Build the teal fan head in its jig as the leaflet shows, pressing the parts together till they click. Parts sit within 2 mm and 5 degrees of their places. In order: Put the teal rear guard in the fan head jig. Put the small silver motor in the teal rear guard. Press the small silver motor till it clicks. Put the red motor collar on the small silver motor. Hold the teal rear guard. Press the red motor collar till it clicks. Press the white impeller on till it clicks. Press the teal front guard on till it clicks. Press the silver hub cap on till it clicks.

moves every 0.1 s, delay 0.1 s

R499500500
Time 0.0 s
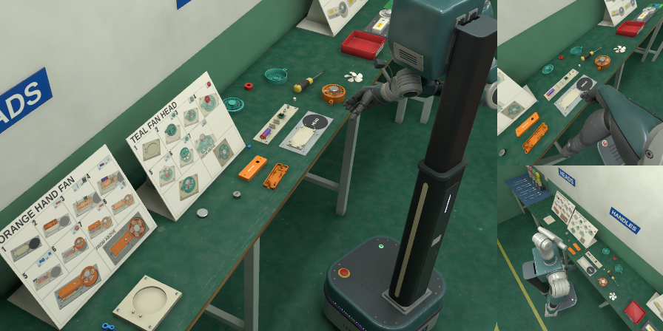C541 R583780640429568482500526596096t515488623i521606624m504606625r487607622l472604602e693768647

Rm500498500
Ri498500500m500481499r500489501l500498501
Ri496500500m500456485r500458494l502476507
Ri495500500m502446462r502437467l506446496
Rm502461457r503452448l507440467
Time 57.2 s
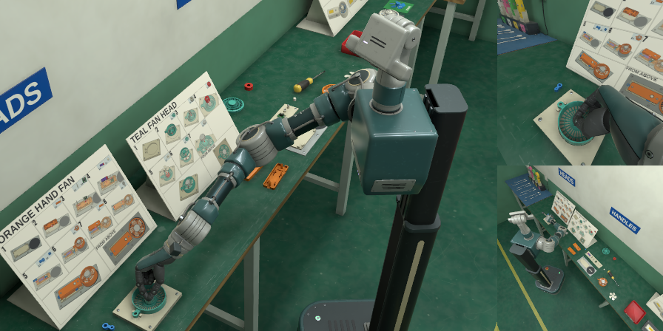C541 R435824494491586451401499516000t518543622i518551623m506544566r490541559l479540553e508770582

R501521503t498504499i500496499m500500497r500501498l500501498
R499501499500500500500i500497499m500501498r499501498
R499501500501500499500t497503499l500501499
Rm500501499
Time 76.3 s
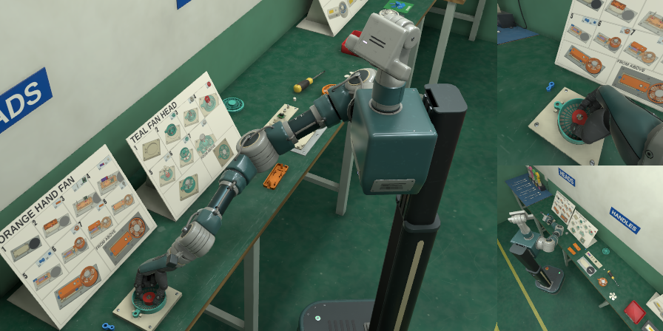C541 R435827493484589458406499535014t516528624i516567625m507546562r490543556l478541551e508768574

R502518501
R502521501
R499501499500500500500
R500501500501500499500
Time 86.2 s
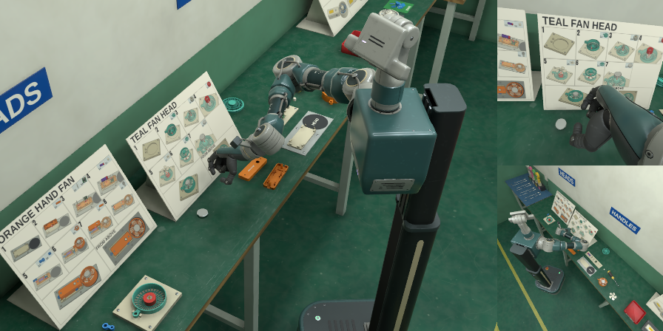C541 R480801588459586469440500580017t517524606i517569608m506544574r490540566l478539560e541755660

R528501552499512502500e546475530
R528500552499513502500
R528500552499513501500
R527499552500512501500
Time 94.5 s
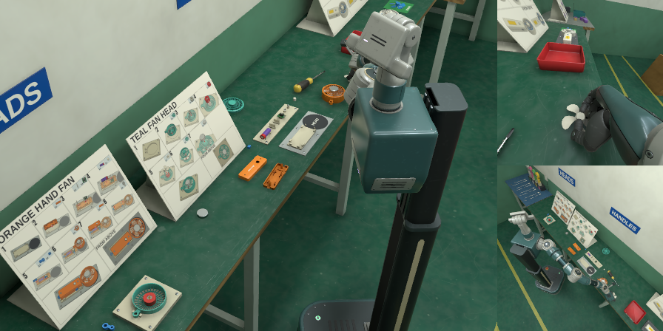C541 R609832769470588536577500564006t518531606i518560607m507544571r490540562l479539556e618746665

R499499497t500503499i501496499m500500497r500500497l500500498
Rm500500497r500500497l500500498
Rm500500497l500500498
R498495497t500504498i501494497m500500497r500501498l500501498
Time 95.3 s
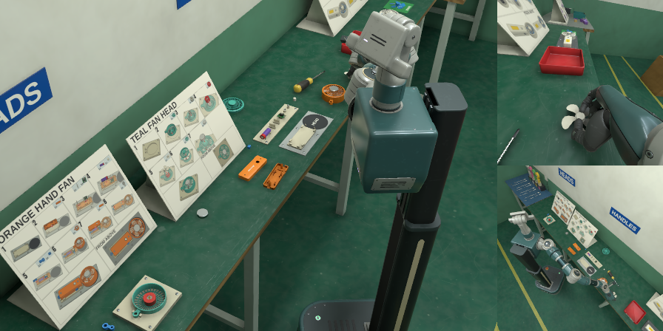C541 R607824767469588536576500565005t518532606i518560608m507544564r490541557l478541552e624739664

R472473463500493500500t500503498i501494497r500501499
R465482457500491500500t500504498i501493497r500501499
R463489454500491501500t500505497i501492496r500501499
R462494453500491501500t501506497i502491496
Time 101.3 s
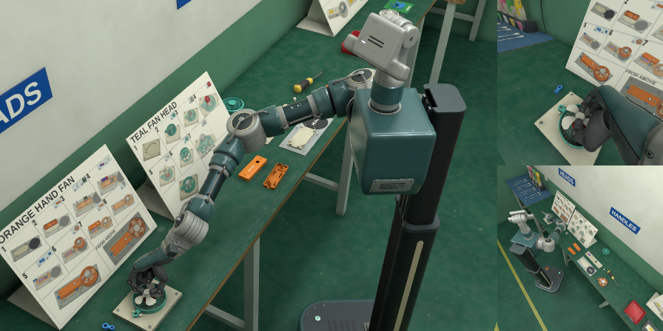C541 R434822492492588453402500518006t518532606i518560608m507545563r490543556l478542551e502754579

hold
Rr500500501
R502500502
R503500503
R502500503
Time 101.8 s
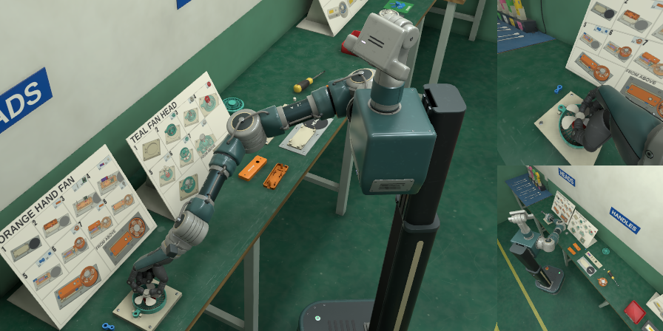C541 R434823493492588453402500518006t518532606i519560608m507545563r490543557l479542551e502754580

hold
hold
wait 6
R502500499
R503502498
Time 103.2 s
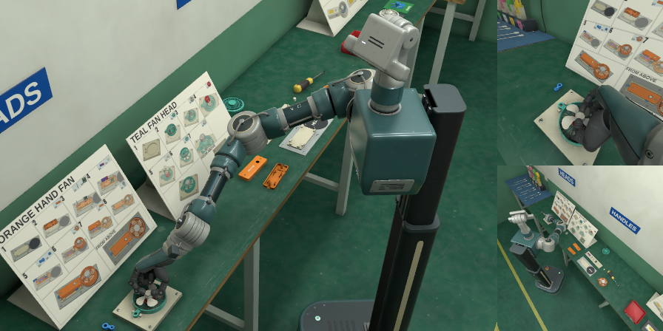C541 R435825493492588453402500518006t518532606i519560608m507545563r490543557l479542551e503758580

R501505500e504510498
R502506500e505510498
R502508500i500494498e505511498
R502511501t500504498i501493497r500500499e505511498
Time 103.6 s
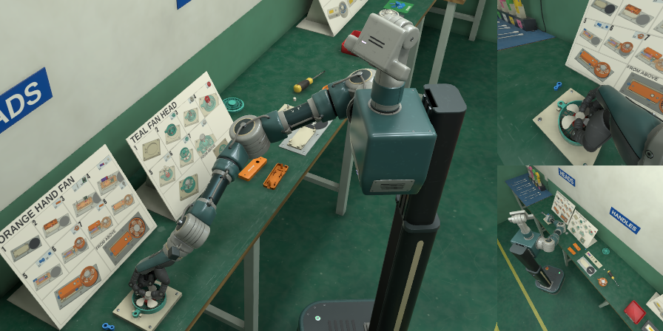C541 R435826493491588453402500518006t519532606i519561607m507545563r490543557l479542551e504761580

R502513501i501492497e505512497
R502515501t500505498i501491497e506513497
R502517501t499507498i501490497e506512497
R500501499500500500500e500499500
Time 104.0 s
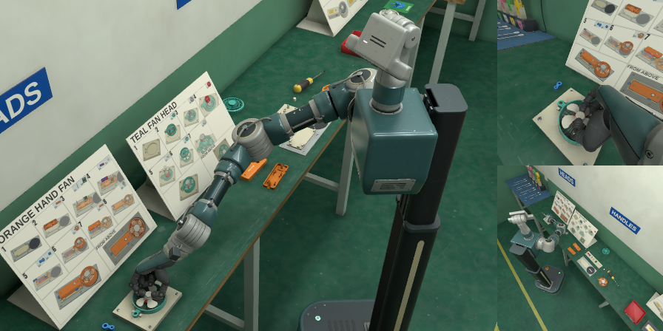C541 R435826493491588453402499518006t519532605i519561607m507545563r490543556l479542551e505763580

R500500500
Rt499507497i501490496
R502502500
hold
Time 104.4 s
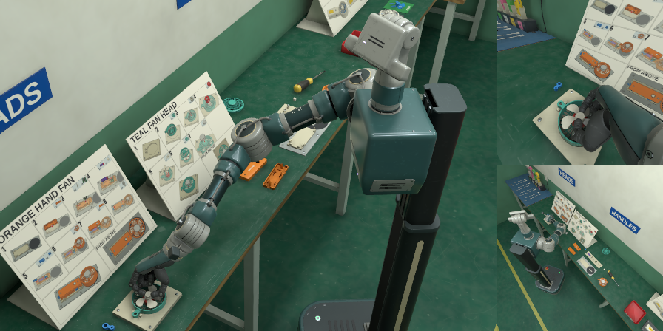C541 R434826493491588453402499518006t518532606i518560608m507545563r490543556l479542551e505763580

hold
R502501500501500499500t500506497i501493497
Rt500502499i500497499
R502500500t500499500i500501500
Rt500498500
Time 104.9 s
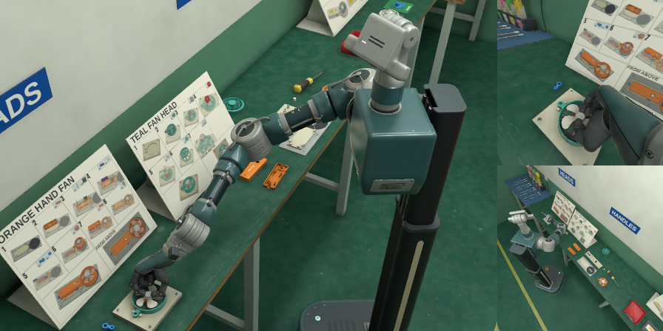C541 R435826493492588453402500518006t518532606i518560608m507545563r490543556l479542551e505762580

Rt500497500i500502500
Rt500497500i500503500
Rt500495500i499507500m500500502r500499501l500499501
Rt499497500i499508500m500499506r500497503l501497503
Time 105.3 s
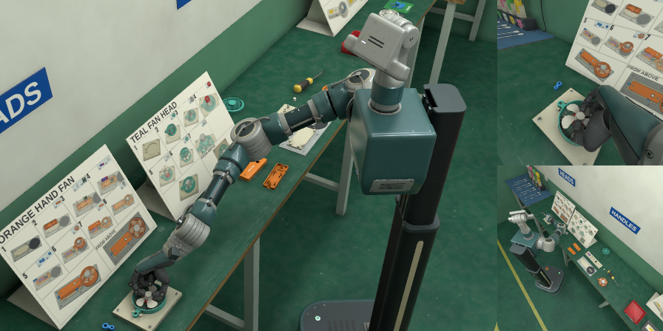C541 R435826493492588453402500518011t518528606i518563607m507545563r490543556l479542551e505762581

R501499500i499505500m500500506r500498506l500498505
R501498500m500500506
R501490501m500499505r500500503l500499503
R503482503500501500500t499496500i500502500m500499504r500500502l500500502
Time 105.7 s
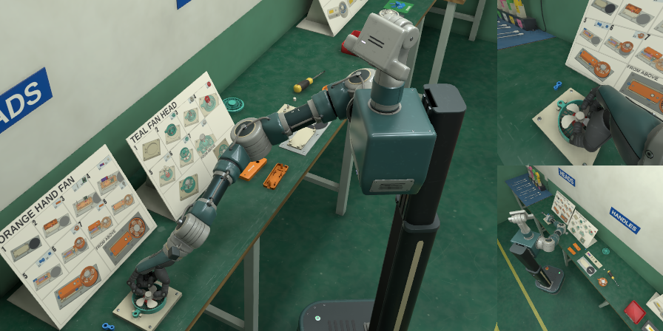C541 R435826493492588453402500518016t518526606i517569607m507544570r490540562l478539556e505762581

R508476515500502500500t499492501i499506500r500500502
R515476530500504500500t499494500r500500502l501500502
R521481544500506500500r500500502e498494551
R525488551500507500500r500500502l500500502e502495554
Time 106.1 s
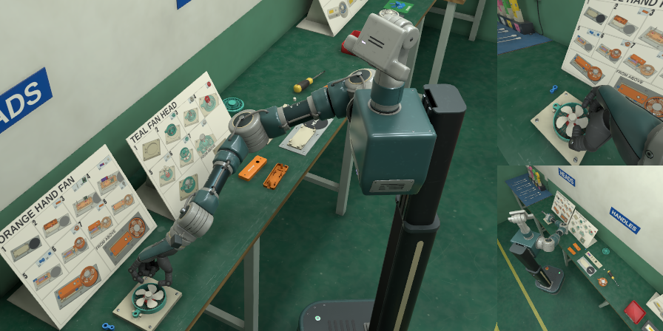C541 R439816501490588454402500522025t516519607i516575608m507543574r490540564l479539558e503759595

R526494554499508500500
R527497554499509500500
R528500554499510500500e516503550
R527500554499510500500e518501548
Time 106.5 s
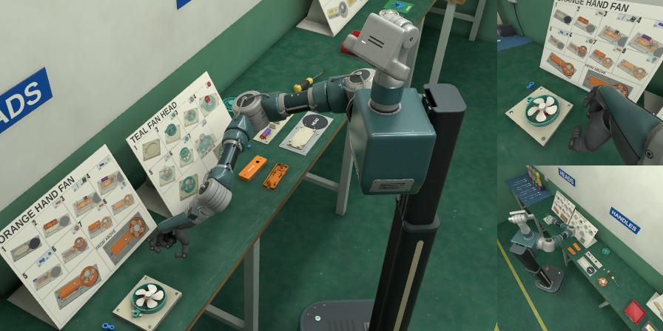C541 R447814520484587454405500532026t516519606i516575608m507543574r490540566l478539560e506760612

R527501554499511500500e522502547
R528502555498511500500e526502546
R528501554498512501500e528500545
R527501554498512501500e530499543
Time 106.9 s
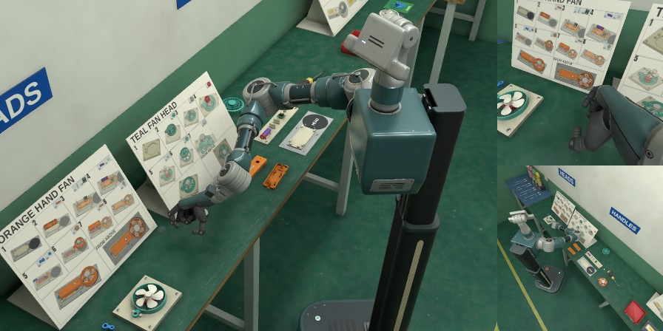C541 R458813542477586455411500546026t516519606i516575608m507543574r490540566l478539560e515760631

R527501553498512501500e532497541
R527501554498512501500e535495540
R527501554498513501500e537493538
R527500553498513502500e539491535
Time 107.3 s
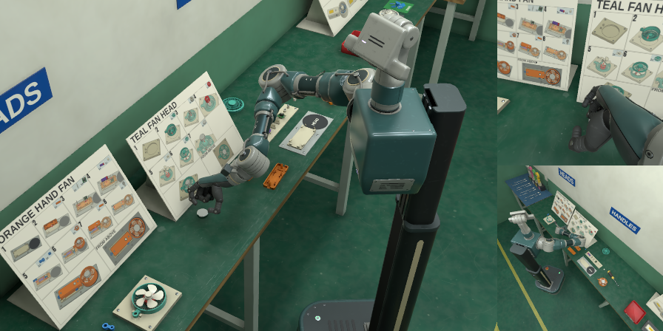C541 R470813568466584457421500562026t516519606i516575608m507543574r490540566l478539560e531759652

R527500553499513502500e539487533
R527501553499513501500e540484531
R527501553499514501500e540482528
R527500553499514501500
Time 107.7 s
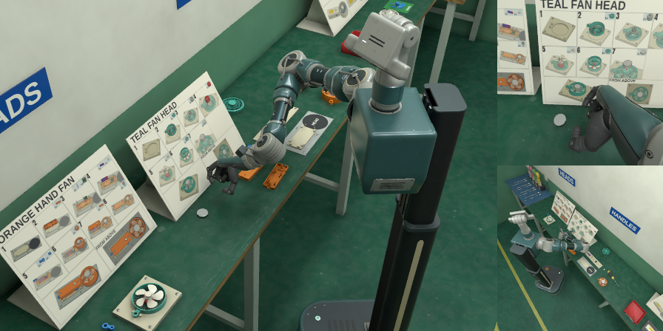C541 R480814590457582462434500575026t516519606i516575608m507543574r490540566l478539560e547753664

R527500553500513500500
R526500553501513499500
R525500553501514499500
R523499553501514499500
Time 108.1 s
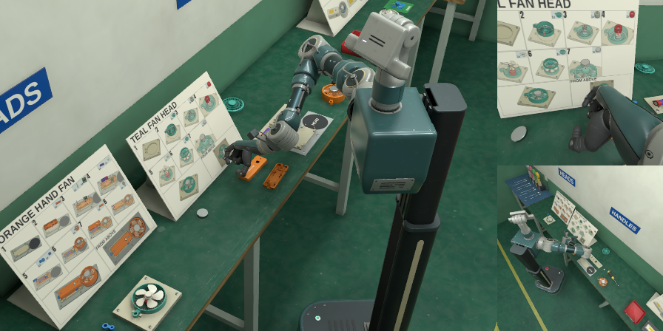C541 R490814612451582471450501586026t516519606i516575608m507543574r490540566l478539560e564743672

R520499554501513498500
R516499556501513498500
R512499557501513498500
R508499558501513497500
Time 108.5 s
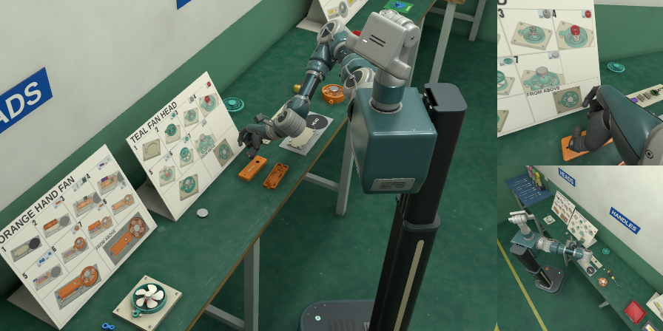C541 R497814632448583480464501593026t516519606i516575608m507543574r490540566l478539560e574734675

R504499558501513497500
R501499558501513497500
R497499557501512497500
R494499557501512497500
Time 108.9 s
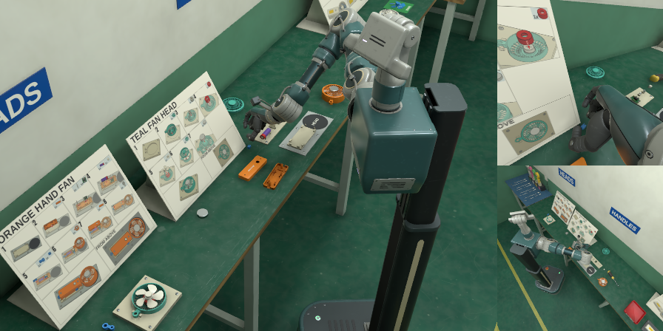C541 R499814657449585490482501598026t516519606i516575608m507543574r490540566l478539560e582726675

R492499558501511498500e504500500
R491499558501511498500e502503500
R491499558501510498500
R492500557500510498500
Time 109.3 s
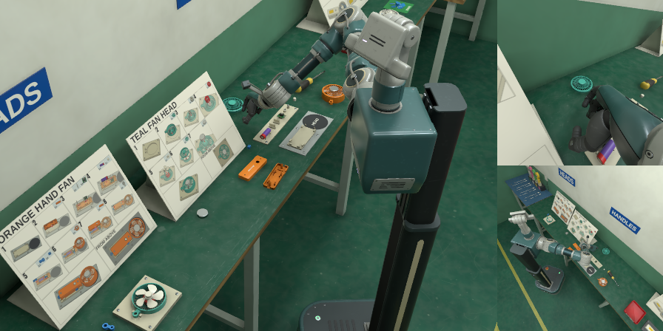C541 R496814684451587499500500600026t516519606i516575608m507543574r490540566l478539560e584725675

R492501557500510499500
R492503556501509500500
R493506551501508500500
R495510542501506500500
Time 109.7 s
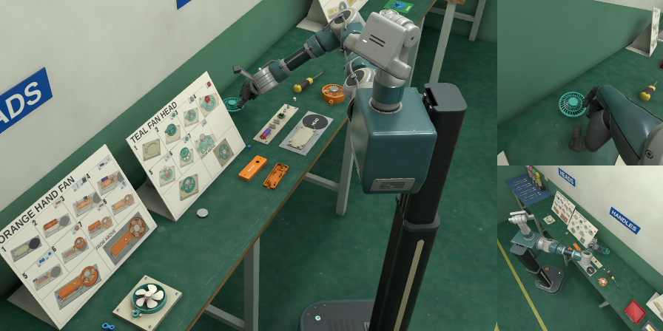C541 R492815708453588505512500599026t516519606i516575608m507543574r490540566l478539560e580728675

R497511528501504500500
R499511515501503500500
R500507505
hold
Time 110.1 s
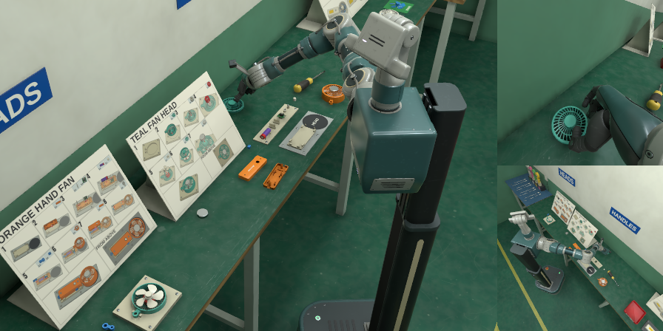C541 R491819719453588508517500598026t516519606i516575608m507543574r490540566l478539560e576731675

R501499499500500500500
hold
hold
hold
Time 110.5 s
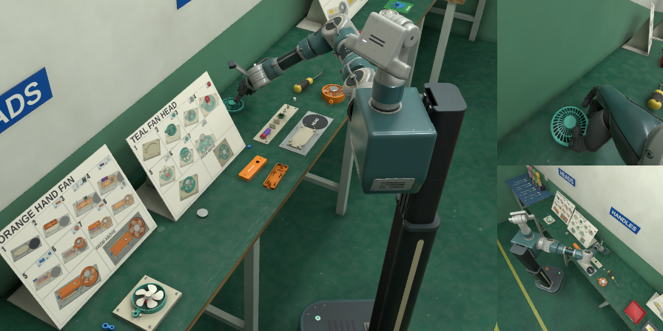C541 R491820719453588508518500598026t516519606i516575608m507543574r490540566l478539560e576732675

hold
R501499498
R501499497
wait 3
R498505499
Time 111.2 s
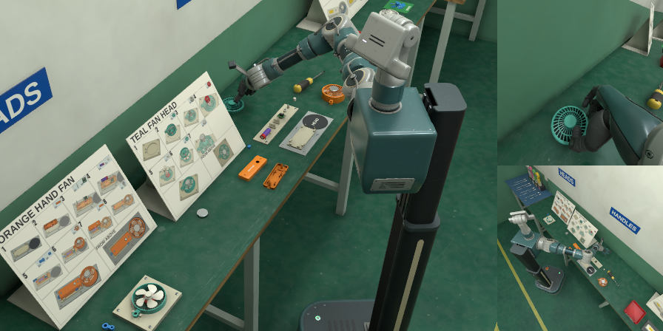C541 R491820719453588508518500598026t516519606i516575608m507543574r490540566l478539560e576732675

R495511498
R491517498
R491519500
R492517500
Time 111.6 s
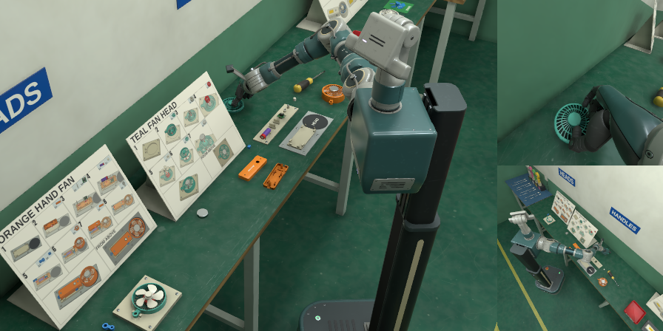C541 R488825719453588508518500598026t516519606i516575608m507543574r490540566l478539560e573734675

R495511499
R498505499
hold
R501499499
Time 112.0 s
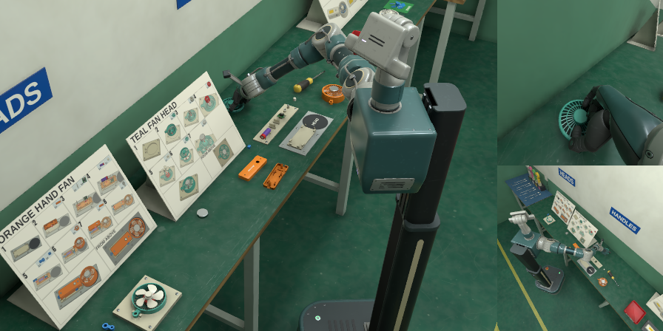C541 R486830719453588508518500598025t516519606i516575607m507543574r490540566l478539560e568738674

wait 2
Rt501505500i501495500
Rt501511500i501489500
Rt501511500i501488500
Ri500495500
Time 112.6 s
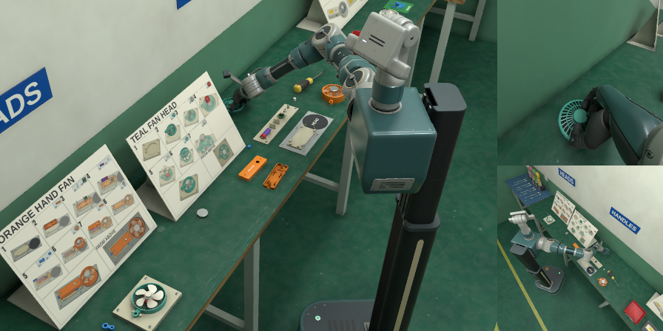C541 R486830719453588508518500598014t517526607i517567608m507543574r490540566l478539560e568738674

Rt499495500i500499499
Rt500498498i501495497m500500498r500500498l501501498
Rt500503497i502492496m500500497r500500497
Rt500506497m500500497r500500497l501500497
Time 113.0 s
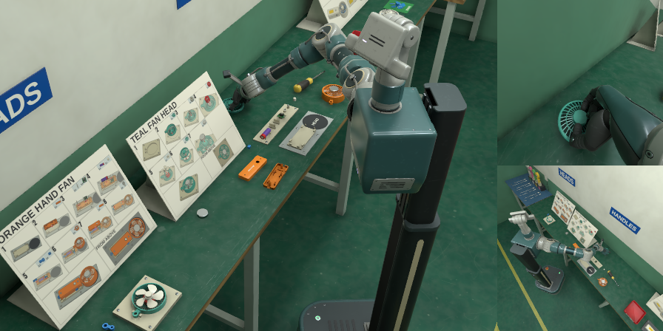C541 R486830719453588508518500598015t517524606i518565607m507543572r490540564l479540558e568739674

Rt500510497i501491497m500500497r500500497l500500497
Rt500509497m500500497r500500497
Rm500500497r500500497l500500498
Rm500500497r500500497l501501498
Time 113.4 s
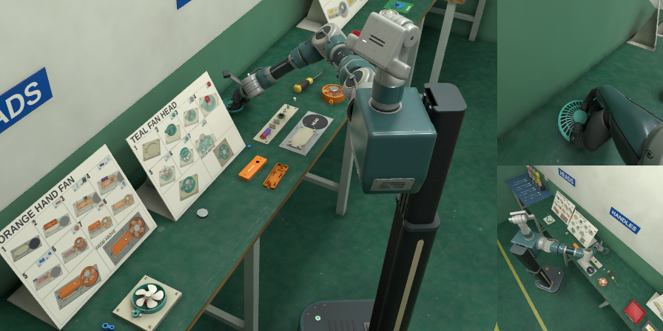C541 R486829719453588508518500598014t517526607i517566608m507543568r490540561l479540555e568738674

hold
R501495499i502489496m500500497r500501497l500501498
R501487499
R504476493
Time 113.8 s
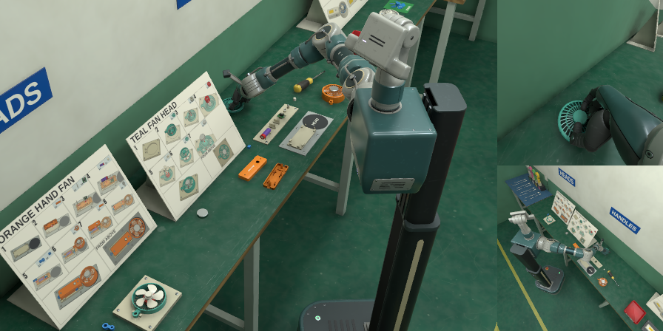C541 R486828719453588508518500598014t517526607i517566608m507543564r491541557l479541552e569737674

R511468482m500501498r499501499l500501499
R518469469
R525476458
R528485450m500501500r500502499l500500499
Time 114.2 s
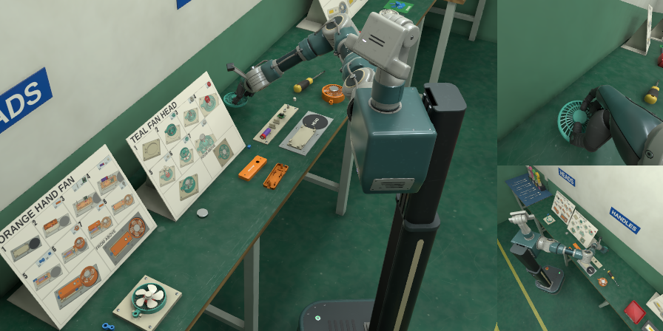C541 R492816708453588509518500598014t517526607i518566608m507544563r490542556l478542552e579729675

R530491447500498500500
R530496447500496500500
R530499447500495500500e517491500
R528501445499494500500
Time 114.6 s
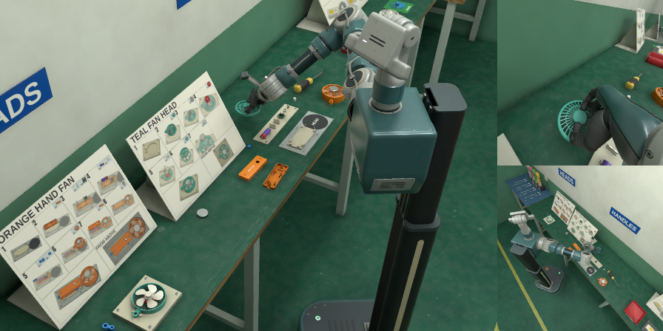C541 R504814687453588507514499599015t517526607i518566608m507545563r490543556l478542551e586723675

R522500443499492501500
R517501442500492501500
R510500440500491501500
R501500440500491502500
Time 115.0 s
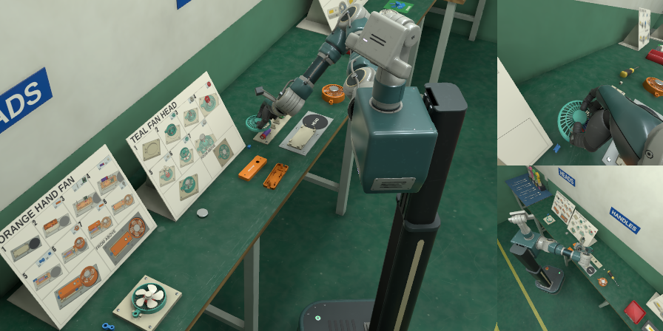C541 R510814667451587503505500600015t517526607i518566608m507545563r490543556l478542551e587723675

R494501440499491502500
R487501441499490502500
R481501443500490503500
R477500445500489503500
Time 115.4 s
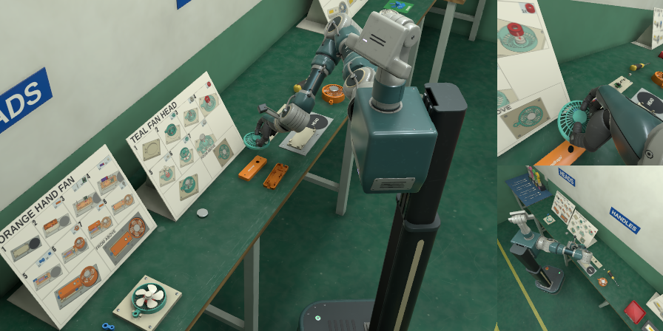C541 R507814643449586495491500600015t517526607i518566608m507545563r490543556l478542551e577731675

R475500445499489503500
R475499445499489503500
R475500445499489503500
R475500446499489503500
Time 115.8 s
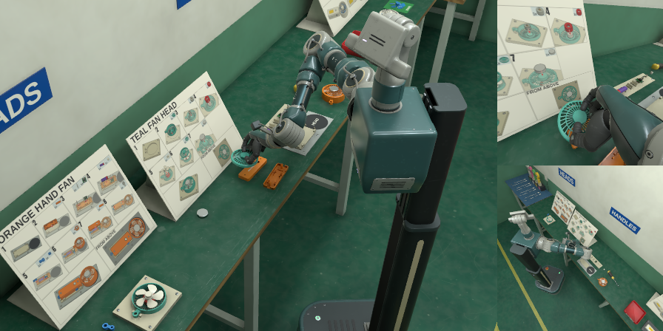C541 R495814618447583486475501597015t517526607i518566608m507545563r490543556l478542551e558748669

R475500446499489503500e461525478
R475499446500489502500e460521476
R474499446500488501500e462519473
R474499446500488500500e465517471
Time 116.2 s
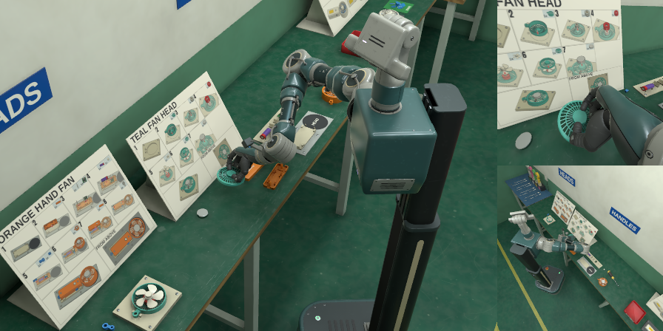C541 R484814596448582477460500592015t517526607i518566608m507545563r490543556l478542551e541758659

R475499446500489500500e466515469
R475499445500489499500e466512467
R475499445501489499500e467509465
R474499446501489499500e469507464
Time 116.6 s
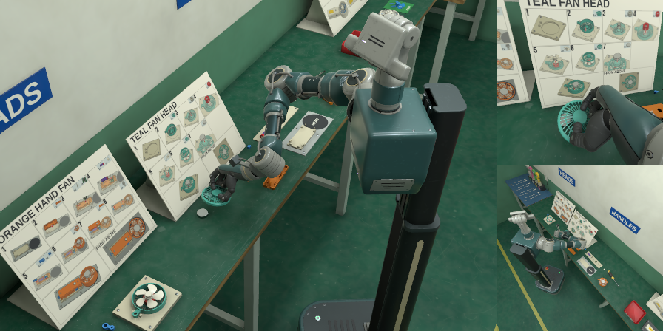C541 R474814574453583470446500584015t517526607i518566608m507545563r490543556l478542551e527763645

R474499446501489498500e471504463
R475499446502489498500e473503461
R475498445502489498500e474500459
R475499445502489498500e476499458
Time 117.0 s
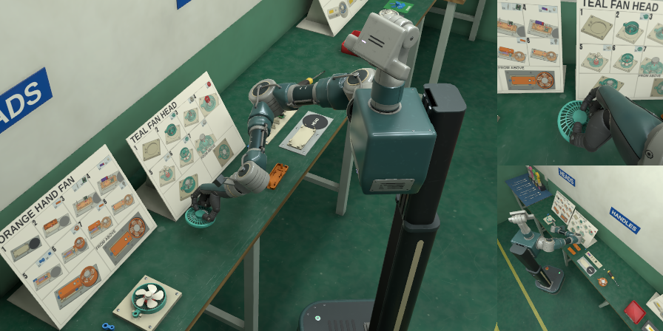C541 R463814551460585465434500575015t517526607i518566608m507545563r490543556l478542551e515765629

R474498446502490498500e479498457
R474498446502490498500e481498455
R475499446501491499500e484497454
R475500445501491499500e486496453
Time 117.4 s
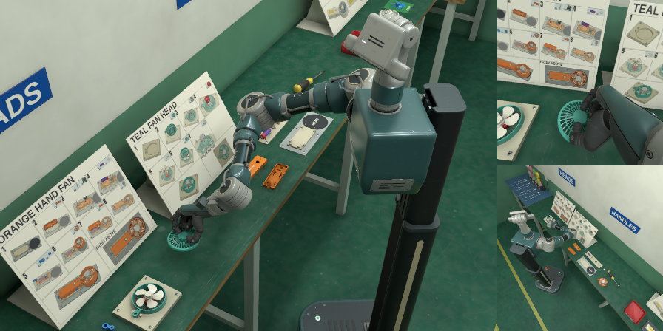C541 R454814532468587463425500566015t517526607i518566608m507545563r490543556l478542551e509764615

R475499446501491499500e489495451
R475501446501492500500e492495448
R475502446500493500500
R477506449500493500500
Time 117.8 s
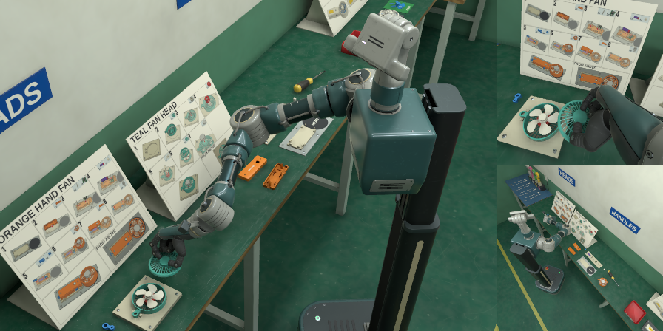C541 R443815510473588461418500557015t517526607i518566608m507545563r490543556l478542551e504762595

R479509456500494500500
R485513468500496501500
R492515482
R498512494
